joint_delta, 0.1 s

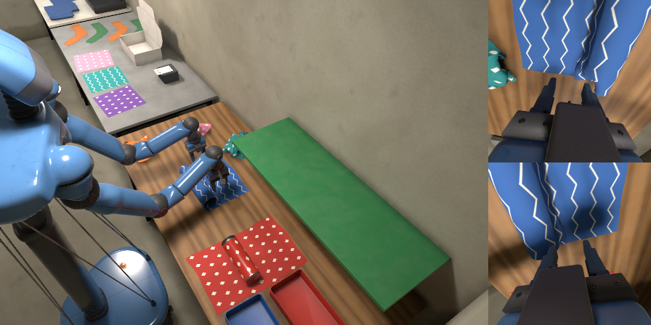R joints -14 32 78 -1 -106 -76, 620 -89 102, 8 0 -100, 100 -1 8, 51. L joints -9 31 80 -1 -106 -82, 621 135 103, 9 0 -100, -100 1 -9, 51. Torso joints 672. Base. Camera 139 -1033 1348, 38 58 -72, 85 -53 2

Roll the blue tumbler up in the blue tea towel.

R501507501500493499500 L500506501500493499502 B500500500
